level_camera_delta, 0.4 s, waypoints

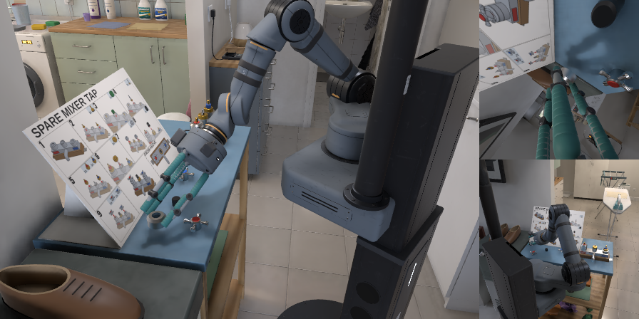R -173 496 636, -56 55 -62, 36 84 41, 49. Base. Camera 563, 1 50 87, 100 -2 0

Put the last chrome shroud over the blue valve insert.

R519455646500530499499
